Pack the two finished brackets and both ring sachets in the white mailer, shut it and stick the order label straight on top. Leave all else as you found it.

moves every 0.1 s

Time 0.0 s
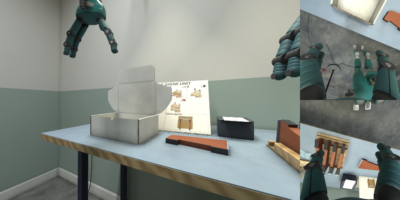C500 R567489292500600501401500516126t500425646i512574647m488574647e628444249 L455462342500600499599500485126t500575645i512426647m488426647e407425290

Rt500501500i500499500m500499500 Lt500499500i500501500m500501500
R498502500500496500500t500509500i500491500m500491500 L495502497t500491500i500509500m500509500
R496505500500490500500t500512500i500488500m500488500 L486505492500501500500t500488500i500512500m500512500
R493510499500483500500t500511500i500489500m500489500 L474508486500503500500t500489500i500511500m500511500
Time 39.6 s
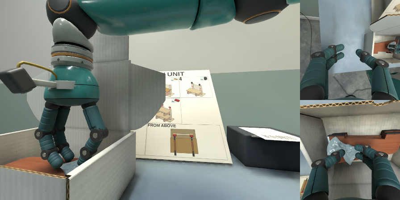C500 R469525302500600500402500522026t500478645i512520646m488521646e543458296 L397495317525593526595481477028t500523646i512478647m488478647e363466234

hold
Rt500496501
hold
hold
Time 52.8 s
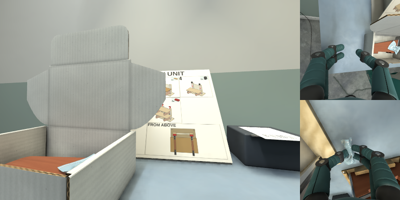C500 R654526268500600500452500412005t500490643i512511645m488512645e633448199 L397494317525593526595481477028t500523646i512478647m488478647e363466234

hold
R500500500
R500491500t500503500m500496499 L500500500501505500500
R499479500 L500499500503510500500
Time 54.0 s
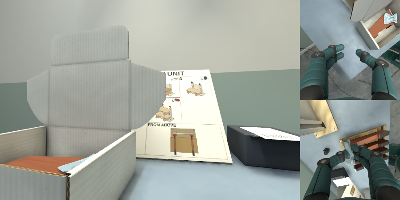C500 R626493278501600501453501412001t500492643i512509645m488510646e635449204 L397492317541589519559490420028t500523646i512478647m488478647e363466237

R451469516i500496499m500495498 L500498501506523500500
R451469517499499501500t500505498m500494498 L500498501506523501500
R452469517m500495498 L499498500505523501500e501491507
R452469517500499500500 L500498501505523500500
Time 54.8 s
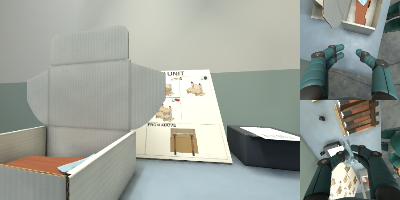C500 R583466292500600500455500411000t500492644i512508646m488509646e629443245 L397491317549587502496505400028t500523646i512478647m488478647e364462245

R452470517e469470535 L500500500502509500500
R451469517500499501500e465469532 L500500500
R452474518e463471528
R454484521500499500500e463477527
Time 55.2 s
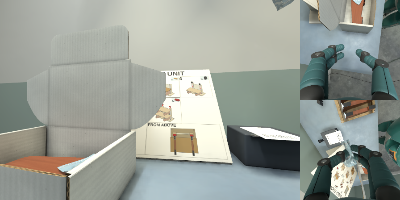C500 R562453299500600500456500410000t500492644i512508646m488509646e614430259 L397490317549587500488507401028t500523646i512478647m488478647e365461246

R471508521e479494520
R496536518500499501500e504513508
R514553515e519524500
R518556512e521526497
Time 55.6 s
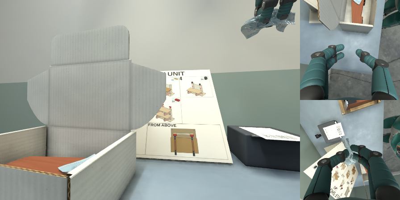C500 R557466307500600499458499409000t500492644i512508646m488509646e612433264 L397490317549587500488507401028t500523646i512478647m488478647e365461246

R513555509e518524497
R508552506e514521498
R505549503e511518499
R503548501e509517500
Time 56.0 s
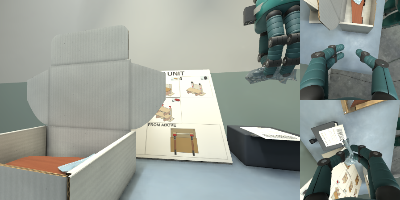C500 R561489310500600499458499409000t500492644i512508646m488509646e618442264 L397490317549587500488507401028t500523646i512478647m488478647e365461246

R501540501e507518502
R500530500
R500517500
R500507500
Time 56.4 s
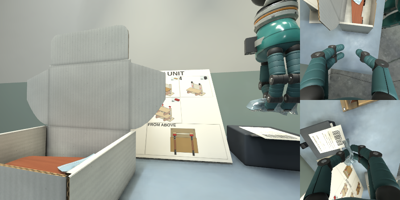C500 R561503310500600500458500409000t500492644i512508646m488509646e620448264 L397490317549587500488507401028t500523646i512478647m488478647e365461246

hold
hold
hold
hold
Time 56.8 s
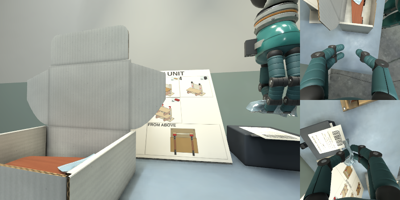C500 R561503310500600500458500409000t500492644i512508646m488509646e620448264 L397490317549587500488507401028t500523646i512478647m488478647e365461246

B497503499
B492508499
B488513498
B484517497
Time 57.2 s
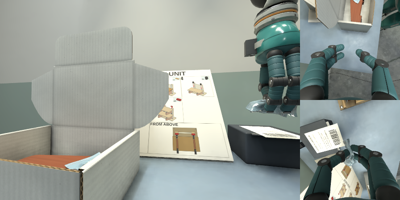C500 R561503310500600500458499409000t500492644i512508646m488509646e620448264 L397490317549587500488507401028t500523646i512478647m488478647e364461246

B479521497
B475525496
L499500499501500500500 B473528495
B470531495
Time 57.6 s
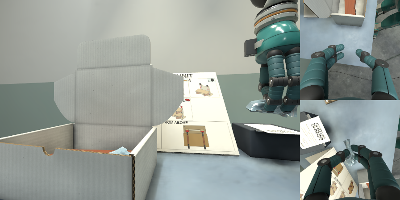C500 R561503310500600500458500409000t500492644i512509646m488509646e620448265 L397490317548587500488507401028t500523646i512478647m488478647e364461246

B467534495
B466535494
R499499499 B465536494
B464537494
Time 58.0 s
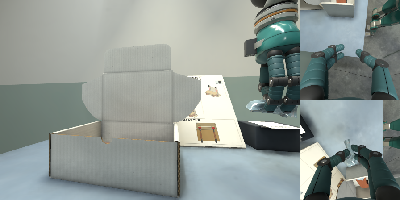C500 R561503310500600500458500409000t500492644i512509646m488509646e618448263 L397490317549587501488507401028t500523646i512478647m488478647e362461244

B464537494
B465537494
B467535494
B468533495
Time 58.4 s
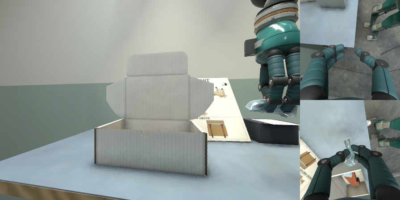C500 R561503310500600500458500409000t500492644i512509646m488509646e619448263 L397490317549587501488507401028t500523646i512478647m488478647e363461245

B470530495
B473528496
B477524496
B480520497
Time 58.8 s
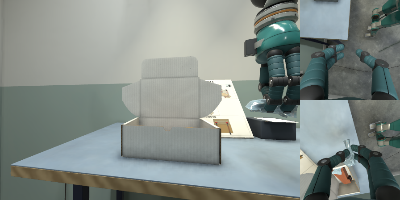C500 R561503310500600500458500409000t500492644i512509646m488509646e621448265 L397490317549587501488507401028t500523646i512478647m488478647e365461246

B484516497
B489512498
B494507499
L501500501
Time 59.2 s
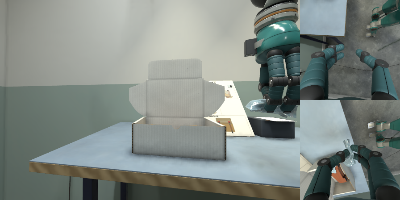C500 R561503310500600500458500409000t500492644i512509646m488509646e621448265 L397490317549587501488507401028t500523646i512478647m488478647e365461246

hold
hold
hold
L499500500
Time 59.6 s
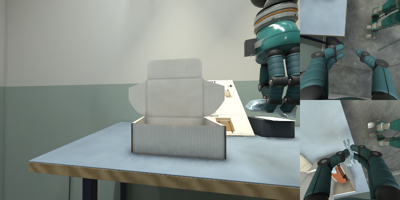C500 R561503310500600500458500409000t500492644i512509646m488509646e620448265 L397490317549587501488507401028t500523646i512478647m488478647e364461246

hold
hold
hold
hold
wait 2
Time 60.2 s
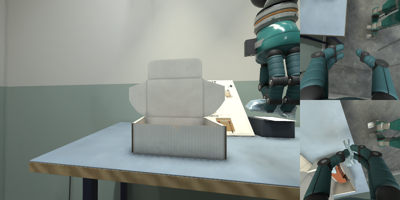C500 R561503310500600500458500409000t500492644i512509646m488509646e620448265 L397490317549587501488507401028t500523646i512478647m488478647e365461246

hold
hold
hold
hold
hold
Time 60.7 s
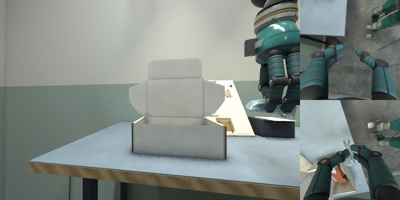C500 R561503310500600500458500409000t500492644i512509646m488509646e620448265 L397490317549587501488507401028t500523646i512478647m488478647e365461246

hold
hold
hold
hold
R492500507 L509499507
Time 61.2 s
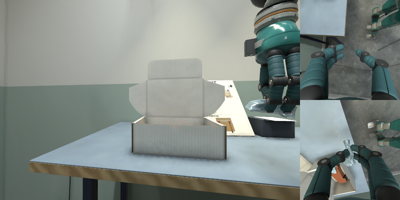C500 R561503310500600500458500409000t500492644i512509646m488509646e620448265 L397490317549587501488507401028t500523646i512478647m488478647e365461246

R483500515 L519498515
R474501525 L529497523
R467501531 L538495529501500499500
R462500536e462498533 L543494533
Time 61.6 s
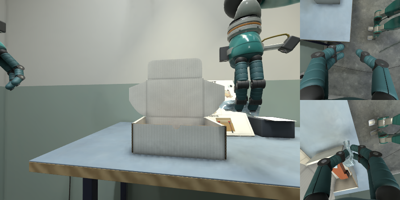C500 R551503320500600499458499409000t500492644i512509646m488509646e610449276 L409489327549587501488508401028t500523646i512478647m488478647e367455255

R459500538 L545494535
R458501538 L546494536
R459501538 L546494536501501499500
R459500539 L546494535e528482537
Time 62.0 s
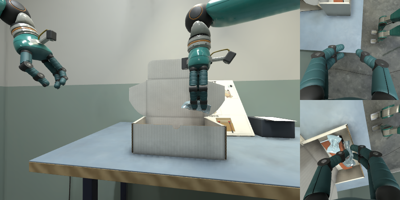C500 R532504337500600499458499409000t500492644i512509646m488509646e590450289 L429486343549587501487508401028t500523646i512478647m488478647e377447272

R459501538 L546494535e532482536
R461501535 L546493535502500499500e535485536
R466501532 L547494535
R474501524 L546495536
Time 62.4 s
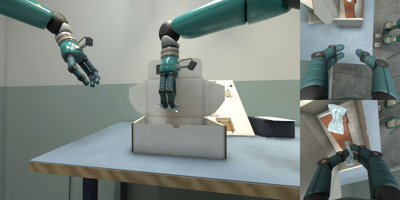C500 R516504352500600499458499409000t500492644i512509646m488509646e564453296 L449483358550587502486510401028t500523646i512478647m488478647e392440289

R483500517 L545494535
R492500509 L543494532501500499500
L539495529502500499500
L530497523
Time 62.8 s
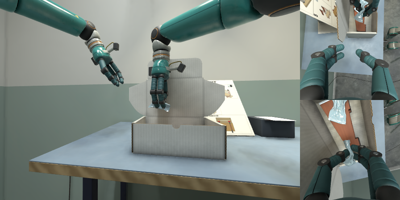C500 R511504356501600499458500409000t500492644i512509646m488509646e554454297 L466481372550586502486510401028t500523646i512478647m488478647e412440303

L520497515
L509498507
L503499502
L500500501e501497499
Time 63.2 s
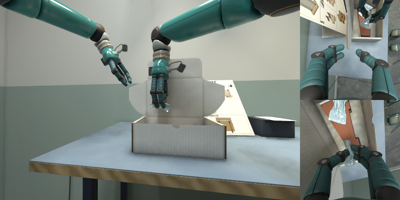C500 R511504356500600500458500409000t500492644i512509646m488509646e555454297 L473480377551586503486511402028t500523646i512478647m488478647e419441306

hold
hold
hold
hold
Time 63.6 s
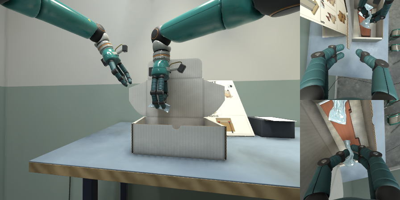C500 R511504356500600500458500409000t500492644i512509646m488509646e555454297 L473481378551586503486511402028t500523646i512478647m488478647e419440306

hold
hold
hold
hold
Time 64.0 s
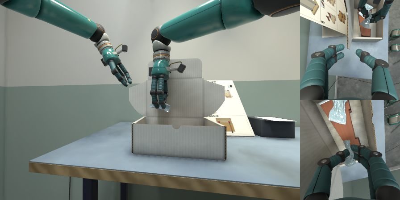C500 R511504356500600500458500409000t500492644i512509646m488509646e555454297 L473481378551586503486511402028t500523646i512478647m488478647e419440306

hold
hold
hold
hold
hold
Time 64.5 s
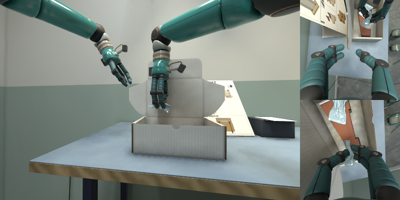C500 R511504356500600500458500409000t500492644i512509646m488509646e555454297 L473481378551586503486512402028t500523646i512478647m488478647e419440306

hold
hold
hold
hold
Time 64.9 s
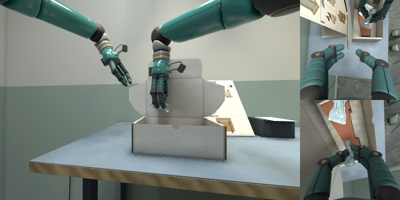C500 R511504356500600500458500409000t500492644i512509646m488509646e555454297 L473481378551586503486511402028t500523646i512478647m488478647e419440306

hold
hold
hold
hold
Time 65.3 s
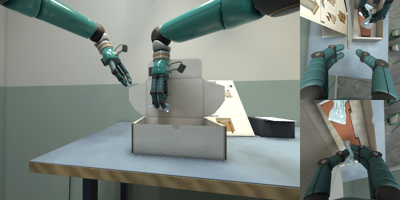C500 R511504356500600500458500409000t500492644i512509646m488509646e555454297 L473481378551586503486511402028t500523646i512478647m488478647e419440306

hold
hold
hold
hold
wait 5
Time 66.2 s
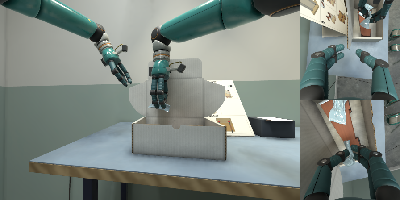C500 R511504356500600500458500409000t500492644i512509646m488509646e555454297 L473481378551586503486511402028t500523646i512478647m488478647e419440306

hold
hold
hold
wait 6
R499508497
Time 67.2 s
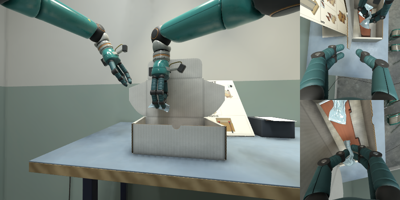C500 R511504356500600500458500409000t500492644i512509646m488509646e555454297 L473481378551586503486511402028t500523646i512478647m488478647e419440306

R499517494
R500525496
R500528499e506510502
R500529500
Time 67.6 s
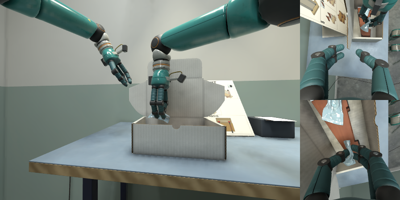C500 R511514355500600500458500409000t500492644i512509646m488509646e558458298 L473480378551586503486511402028t500523646i512478647m488478647e419440306

R500525500
R500519500
R500513500t500505498
R500506500t500500499i500500499m500500499
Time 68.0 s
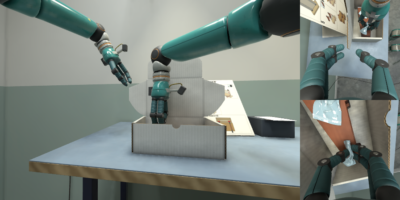C500 R511523355500600500458500409000t500492644i512509646m488509646e560462298 L473480378551586503486512402028t500523646i512478647m488478647e419440306

R500502500t500491501i500508500m500508500
Rt500485502i500514501m500513501
Rt500485501i500513501m500513501
Rt500491501
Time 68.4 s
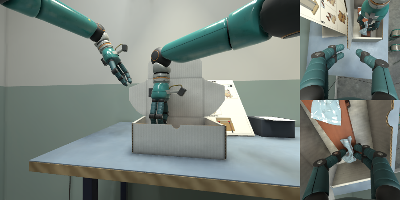C500 R511523355500600500458500409023t500479645i512519646m488519646e560463298 L473480378551586503486511402028t500523646i512478647m488478647e419440306

Rt500497500m500504500
Rm500501500
hold
hold
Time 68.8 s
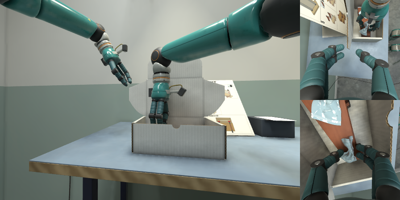C500 R511523355500600500458500409030t500476645i512523646m488523646e560463298 L473480378551586503486511402028t500523646i512478647m488478647e419440306

R500489500
R500476500t500495500i500505500m500504500
R502464499500501501500t500487500i500513500m500513500
R506457498499504502500t500486500i500514500m500514500e502477496
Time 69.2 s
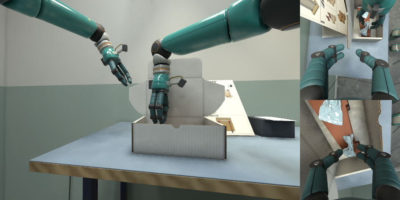C500 R511514355500600500457500409039t500471646i512527646m488527647e560458298 L473480378551586503486511402028t500523646i512478647m488478647e419440306

R517455495495512505500m500511500e514477494
R529456491492520509500
R537460489490525511500
R539461489490527512500
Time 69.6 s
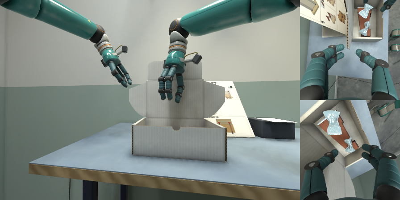C500 R522496351487599492436485425059t500461645i512537646m488538647e571452295 L473482377551586503486511402028t500523646i512478647m488478647e419441306

R539461488490527512500
R539461487490527512500e541490484
R539462487490527512500e539489482
R539461488489527512500e536491479
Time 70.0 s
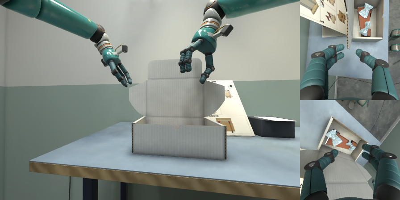C500 R536480347467594488417465456059t500461645i512537646m488538647e589446288 L473481378551586503486511402028t500523646i512478647m488478647e419441306

R538460488490527512500
R539463487490527512500
R539462487490527512500
R537462488489527512500
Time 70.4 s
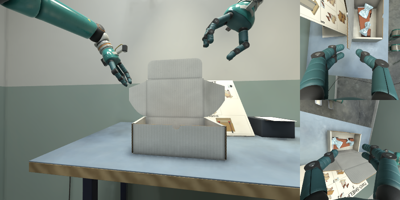C500 R555460341444582495417444504059t500461645i512537646m488538647e605444278 L473481378551586503486511402028t500523646i512478647m488478647e419440306

R532465492489527512500
R525470499490527512500e517494480
R511479514490527512500e507495489
R497487528490527513500
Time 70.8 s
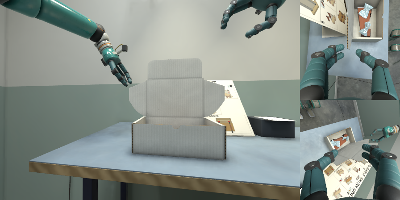C500 R566447342430571510439434544059t500461645i512537646m488538647e612441270 L473480378551586503486511402028t500523646i512478647m488478647e419440306

R485495540490527512500
R480502547490527512500
R478511546491526511500
R481522540492523510500
